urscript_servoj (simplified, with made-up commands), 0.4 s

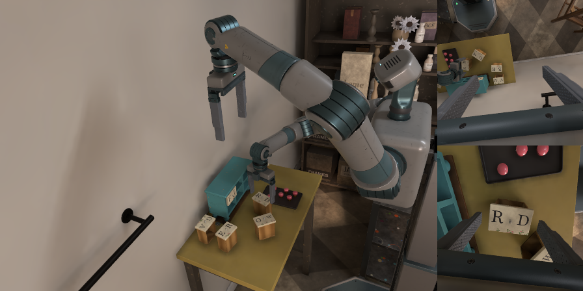R joints 63 14 -77 95 64 -97 1, 564 6 117, -1 0 -100, -96 26 1, 112. L joints -11 143 34 80 141 -108 20, 467 397 743, 0 0 -100, 0 100 0, 128. Torso joints 871. Base. Camera 54 1116 1199, 46 -71 -53, -87 -48 -11
right: servoj([1.0979, 0.2489, -1.3440, 1.6520, 1.1221, -1.6962, 0.0165])
right: rq_move(32)
left: servoj([-0.1834, 2.4882, 0.5867, 1.4036, 2.4611, -1.8803, 0.3575])
left: rq_move(0)
set_torso([0.871])
set_base([0.000, 0.000, 0.0000])

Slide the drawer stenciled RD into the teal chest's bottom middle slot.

right: servoj([1.0801, 0.2509, -1.3561, 1.6489, 1.0936, -1.6747, 0.0152])
right: rq_move(111)
set_base([0.000, 0.000, 0.0001])
